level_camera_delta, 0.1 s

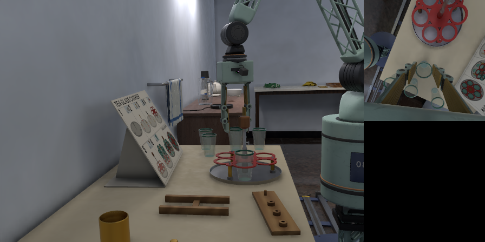R 195 232 1294, 0 100 0, -99 0 -14, 57. Camera 358, -1 16 99, 100 4 0

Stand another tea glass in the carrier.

R521478471500490500496
